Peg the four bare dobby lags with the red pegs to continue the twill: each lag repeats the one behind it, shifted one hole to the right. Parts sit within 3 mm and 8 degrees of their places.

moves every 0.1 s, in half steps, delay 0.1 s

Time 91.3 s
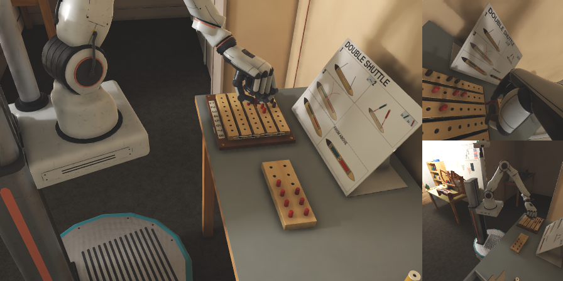C541 R538686505503594466592484464000t524551654i526578656m509564589r486561580l469560572e458548489

R487544556482506526500
R490544536489504517500
R495538515496502508500
R497522503
hold
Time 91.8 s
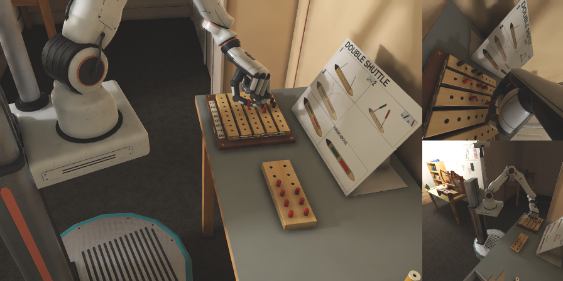C541 R535696513490590457592492462000t524551654i526578656m509564589r486561580l469560572e465559501

hold
hold
R511502502
R519506506
R515510499
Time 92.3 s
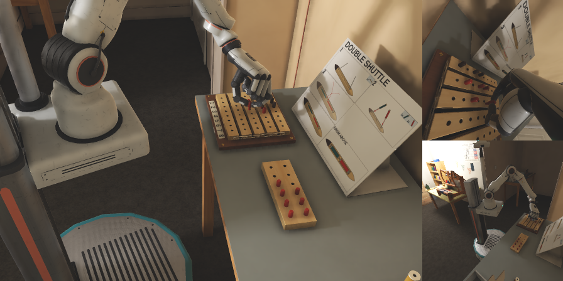C541 R537697514490590457592492462000t524551654i526578656m509564589r486561580l469560572e466560501

R505508490
R501506487
R502504489
R500504494
R499504498
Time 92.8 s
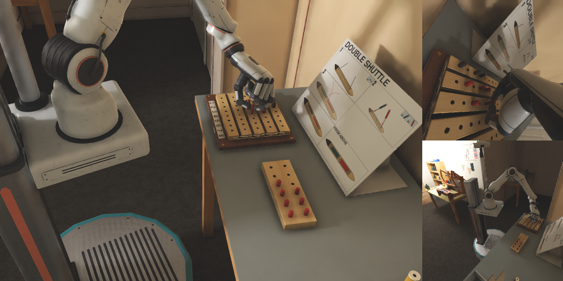C541 R538699512490590457592492462000t524551654i526578656m509564589r486561580l469560572e467561501

hold
R499500498
hold
hold
R499510498
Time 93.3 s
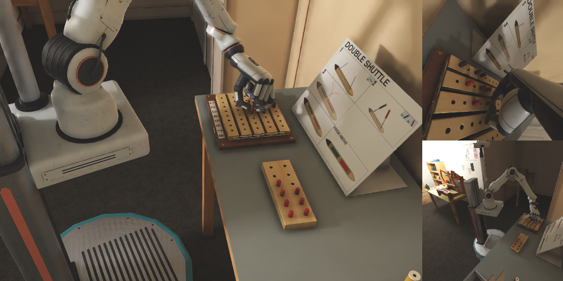C541 R538699512490590457592492462000t524551654i526578656m509564589r486561580l469560572e468562501

R499518498
R499514498
hold
hold
hold
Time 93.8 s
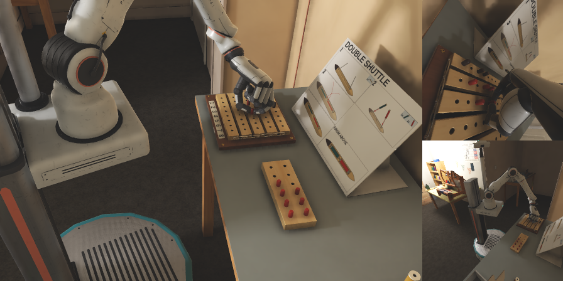C541 R538702512490590457592492462000t524551654i526578656m509564589r486561580l469560572e469563502

Rt501505498i501494497
Rt501500500i500499500
Rt500499500i500501500
Rt500499500i500502500
Rt500498500i500502500
Rt500498500i500503500
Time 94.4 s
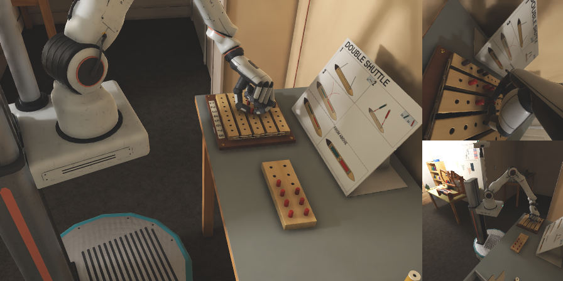C541 R538702512490590457592492462002t524549654i526581657m509564589r486561580l469560572e469563502

Rt500493501i499508500m500498506r500497504l501497503
Rt500495500m500497510r500496505l500498504
Rt500498500m500498512r500497509l501497508
Rt501500500i500501500m500500509r500500506l501499505
Rm499501506r500500504
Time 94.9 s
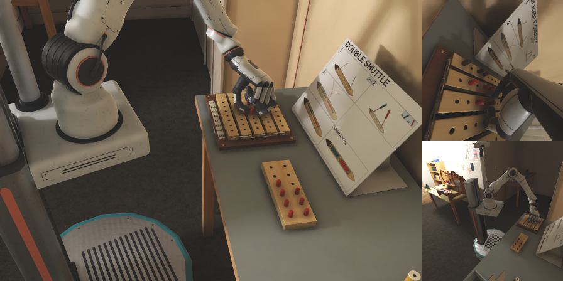C541 R538702512490590457592492462009t524544654i525589657m509561601r486557588l469556580e469563502

Rr500500503l500500502
Rm500500502r500500503l500500502
Rr500500503l500500502
Rm500500501r500500503l501500502
R499494498l501500502
R499484498
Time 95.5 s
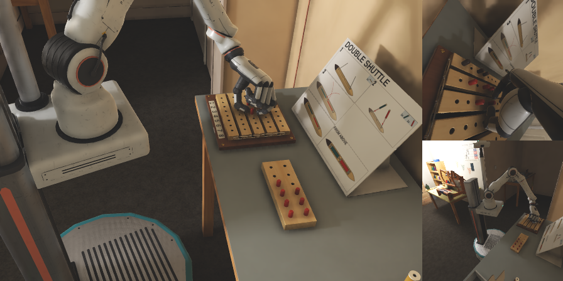C541 R538702512490590457592492462009t524545654i525589657m509562605r486557593l470556583e468563502

R499472498m500500501l500499501
R499466498l500499501
R503460486503498497500
R514452467510496488500
R524450449516494479500
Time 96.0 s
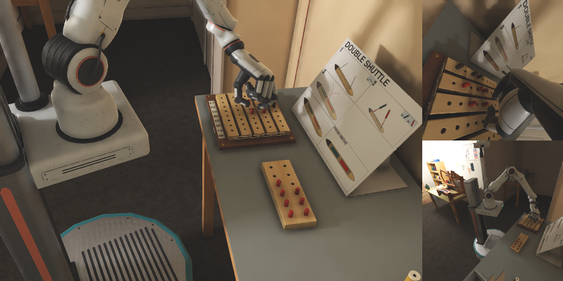C541 R539694511493591459592491463009t525545654i525589657m509561605r486557594l470555584e464556496

R528458438519492476500
R529466434523492475500
R529472434522492473500
R529474429521492471500
R530474425522490473500
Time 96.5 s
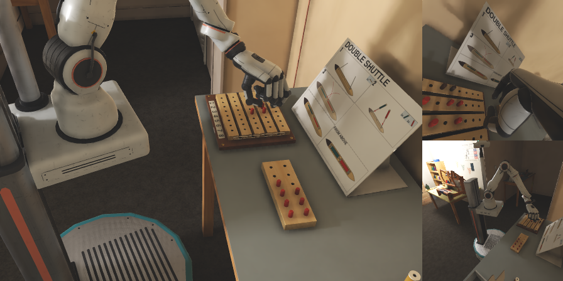C541 R549684495517596478591477467009t525545654i525589657m509561605r486557594l470555585e459544479

R527476418519490476500
R525480406515492477500
R518486398510494486500
R508494395500496496500
R498500403489498506500
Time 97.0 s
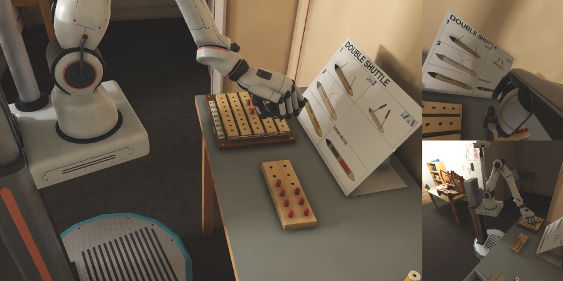C541 R557679472533594493590467470009t525545654i525589657m509561605r486557594l470555585e457540464

R488506409480500516500
R483510419474502522500
R481514432473504525500
R480516439473504525500
R478520440473504525500
